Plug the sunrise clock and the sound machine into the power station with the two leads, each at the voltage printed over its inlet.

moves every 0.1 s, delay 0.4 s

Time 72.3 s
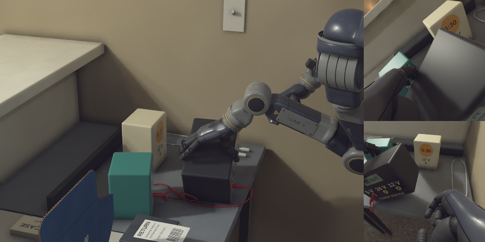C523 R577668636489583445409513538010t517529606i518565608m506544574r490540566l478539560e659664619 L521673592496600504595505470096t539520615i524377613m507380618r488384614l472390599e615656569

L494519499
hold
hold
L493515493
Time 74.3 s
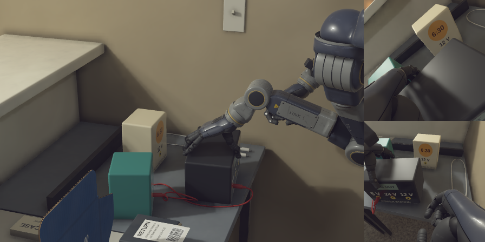C523 R577668637489583445409513538010t517529606i518565608m506544574r490540566l478539560e659665619 L524676604496600501596504471096t536520616i525378614m504381618r488382613l472390599e620652573

L497504499
L498504501
L498504503
L498503504
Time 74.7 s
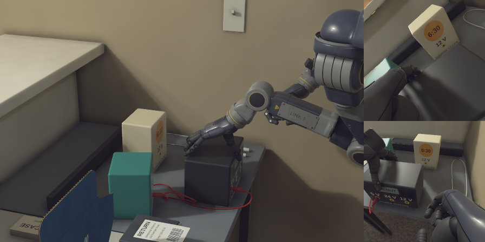C523 R577668636489583445409513538010t517529606i518565608m506544574r490540566l478539560e659665619 L525678606496600501595504470096t529521617i525378614m505380618r488380613l472390599e620652573

L499503504t499463509r502504502
L499503504t501463508
hold
Lt504463508r501505502
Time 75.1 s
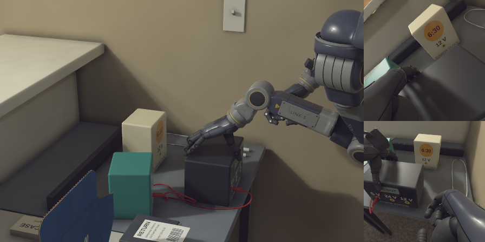C523 R577668636489583446409513538010t517529606i518565608m506544574r490540566l478539560e659665619 L525678607496600500596504471096t524522617i523379614m503380617r486380613l472390599e621651573

hold
L499502503t503473508i499518507m502511503r500504502
L500501501t501491504i500506503m501504501r500501501l500499500
L501500499500500500500t500501500i500499500m500499500r500499499
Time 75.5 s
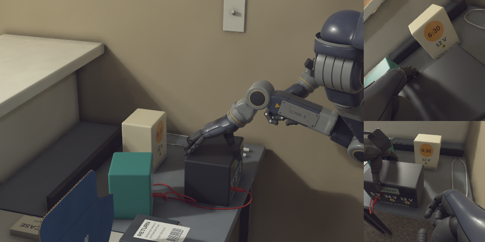C523 R577668636489583446409513538010t517529606i518565608m506544574r490540566l478539560e659665619 L525678607496600501596504472096t522522617i522379614m502380617r486379613l472390599e621651574

L501499499t499502498i500498498m500498498r501498498l500498498
L501498500t499503498i500497497m500497497r501497497l500497497
L502495503500500500500t498503498i500497496m500496496r501495496l500495496
L503492507t497511491i500494494m501491492r501493494l499487488
L505494515500499500500t496511491i500495496m502493494r501494495l498489489
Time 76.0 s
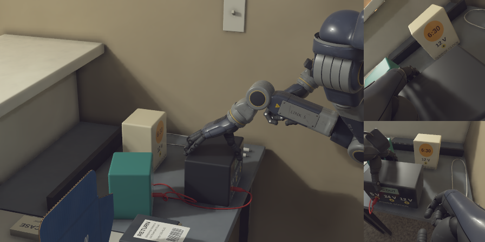C523 R576668636489583446409514538010t517529606i518565608m506544574r490540566l478539560e659665619 L525678607496600501596504472096t522524616i522377613m501378617r485378612l472390598e621651573

L507498523t496507494
L509500527t497502498l499496495
L509499527500499500500t498501499m501500500
L508499525
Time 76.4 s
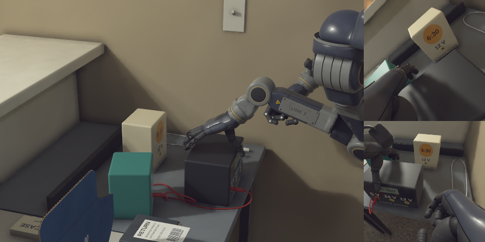C523 R576668636489583446409514538010t517529606i518565608m506544574r490540566l478539560e659665619 L526675610496600500596504472096t520532611i522372608m502372610r487372606l471380590e622650575

L507500522
L505504515501500500500t499500500
L502508507
L501506501
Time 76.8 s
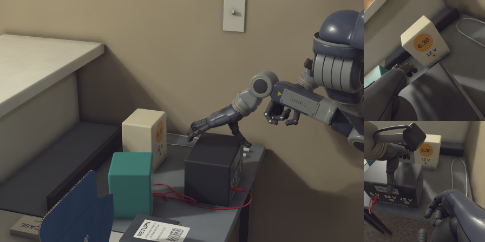C523 R576668636489583446409514538010t517529606i518565608m506544574r490540566l478539560e659665619 L530675622497600500596503473096t516536607i522370607m504369608r487370605l470376584e623647579

hold
hold
hold
Lt500495505i499506505m500506505r500505504l502505506
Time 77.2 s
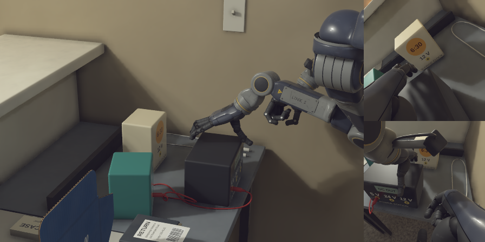C523 R576668636489583446409514538010t517529606i518565608m506544574r490540566l478539560e659665619 L531677628497600501596503474096t515536606i522370607m504369608r487370604l470376584e623645581

hold
Li500506505m500506505r500504504
Lt500497503i500506504m500506504r500504504l501505505
Lt500497502i500501500m500505504r500504504l501505505
Lt500496503m500501500r500505504l501505505
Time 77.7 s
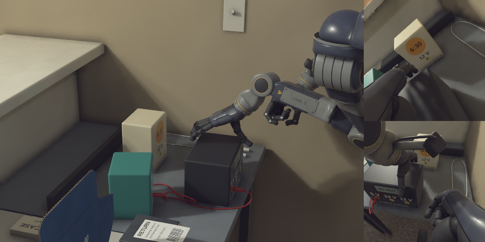C523 R576668636489583446409514538010t517529606i518565608m506544574r490540566l478539560e660665619 L531678628497600501596504474096t515535607i521371608m504370609r487370605l470376585e623645580

Lt500496502r500505504l500505504
Lt500496503i500499500r500501500l500505504
Li500499499l500505504
Lt500496502i500502501m500502501r500503501l500496497
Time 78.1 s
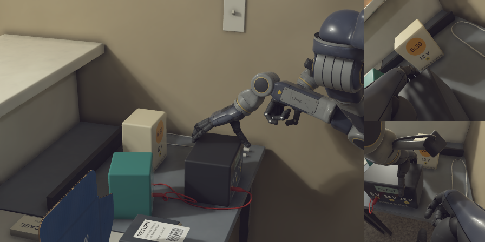C523 R576668636489583446409514538010t517529606i518565608m506544574r490540566l478539560e659665619 L531677628496600501596504474096t515531612i521376612m504377616r487377611l472384594e623645581

Lt500483507i500510505m500508503r500505502
Lt501468511i499517508m500512504r500507503
Lt501465510i499518507m500513503r500507503
Lt501465510i499520508m500515505r501507503l500501501
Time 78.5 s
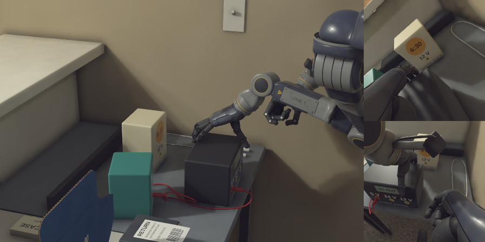C523 R576668636489583446409514538010t517529606i518565608m506544574r490540566l478539560e659665619 L531677628497600501596504473096t516527614i521375611m504377614r487377611l472389598e623645581

Lt501465509r501508504
hold
Li500520508m500516504r501509504
L499502497
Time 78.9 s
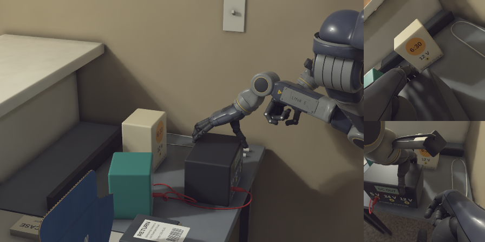C523 R576668636489583446409514538010t517529606i518565608m506544574r490540566l478539560e660665619 L531677628497600501596503473096t516523617i521378613m504378615r487378612l472385594e623645581

L498503494
L497503489t500468509r500510504
L495503483e500503496
L494503478499500500500e500504495
L492503473t498463509m498514504r499505503e498506492
L491503469e497507491
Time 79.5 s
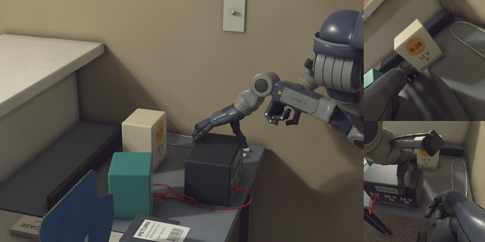C523 R577668636489583445409514538010t517529606i518565608m506544574r490540566l478539560e660665619 L531677628497600501596503473096t517522617i521378613m504378616r488378612l472386595e623646580

L490504466499497501500e497507491
L489504465499497501500t492465508r498507503
L489504466
L489504467499498501500
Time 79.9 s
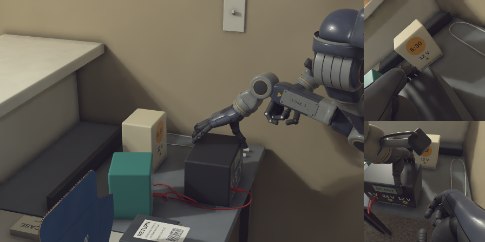C523 R577668638489583445409514539010t517529606i518565608m506544574r490540566l478539560e660665619 L531677625497600502595503469096t526520618i525376612m508378615r490378612l472386595e623647579

L489504468
L488504466
L489504468499498501500
L489504466
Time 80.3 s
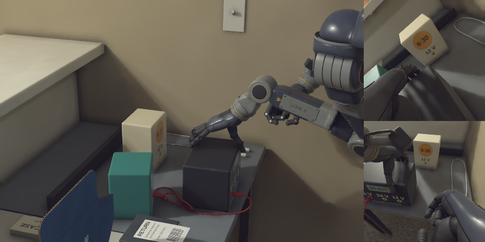C523 R577668637489583445409513538010t517529606i518565608m506544574r490540566l478539560e660665619 L529677618498600502595503469096t529519618i525375612m507377615r489378612l472386595e622649576

L489504467499498502500t489465508m497515504
L489504470
L490504473499498501500
L491503478
